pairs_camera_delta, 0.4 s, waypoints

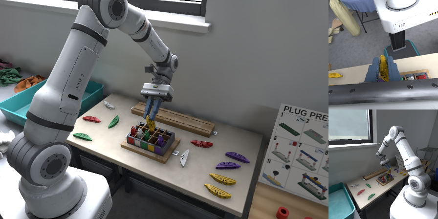R -53 25 851, -29 91 -29, -87 -12 48, 17. Base. Camera 688, 0 -82 -57

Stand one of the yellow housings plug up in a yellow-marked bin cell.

position x=+1 y=+25 z=+17 rotation rx=-2.9 ry=-1.1 rz=+0.9 grip=-7 | base forward=+0 left=+0 turn_left=+0.0
